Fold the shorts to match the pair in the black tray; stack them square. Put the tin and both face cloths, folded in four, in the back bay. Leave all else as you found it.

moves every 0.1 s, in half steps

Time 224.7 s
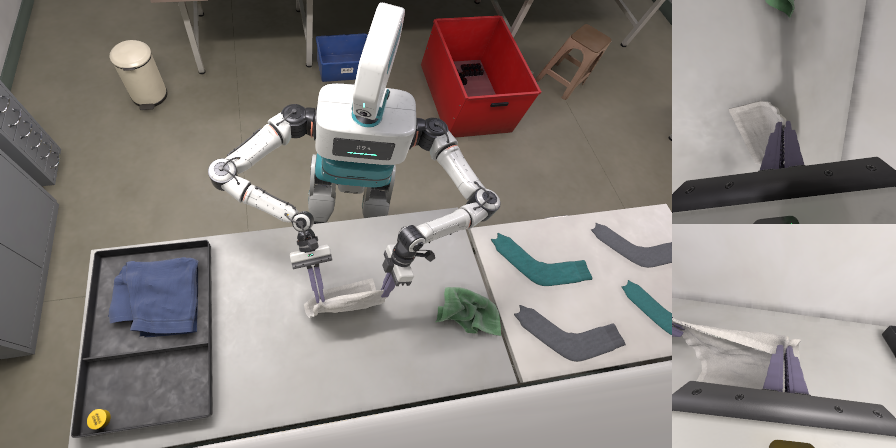C563 R506822339524553419403507476004e424777430 L558821346485593466519469407003e632771407

R505524465 L507526467
R505526465e520504482 L507526467
R504526467502498501500e518502484 L505524465497500500500
R504524467504498501500e522506482 L504524467
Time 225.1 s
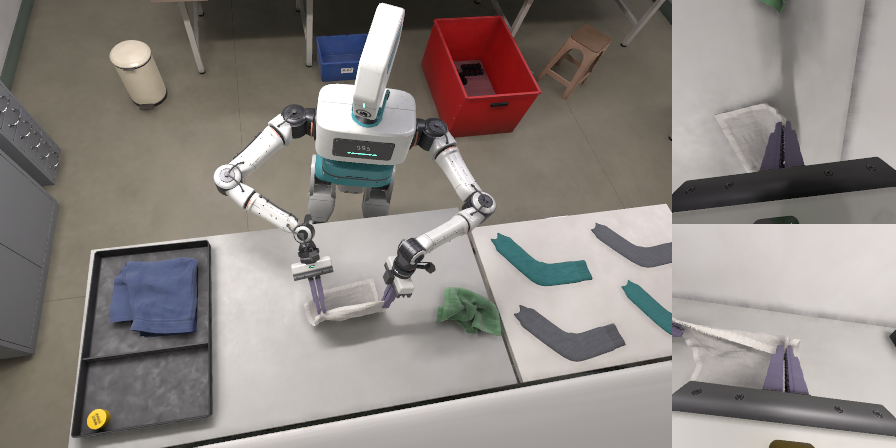C563 R507828332524553419403507476004e428779426 L559827339485593466519469407003e629774406

R503522468e522502482 L505522468496500499500
R504520470502500501500e521502484 L504520470
R503516474502500501500e520504485 L503518474497500500500
R501514480503500500500e513504490 L504514480
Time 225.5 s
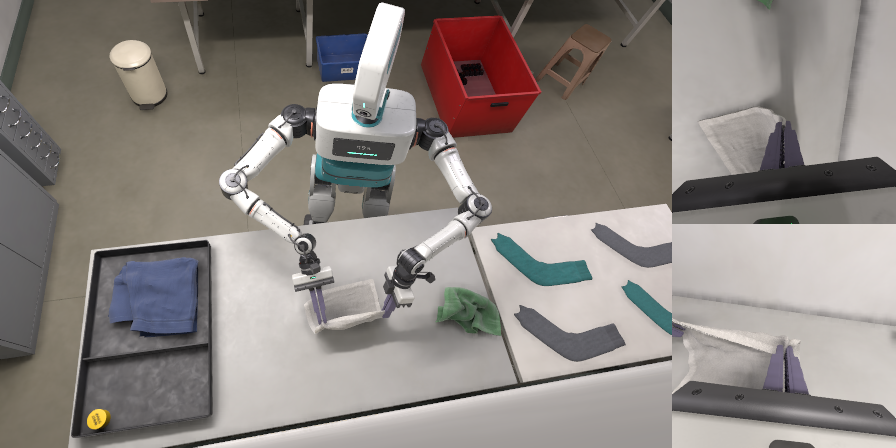C563 R508832325524556420403507476004e433780423 L560832332485592464520467408003e627776405

R501510486502500501500 L504510485
R502506488502500501500 L502506488497500500500
hold
hold
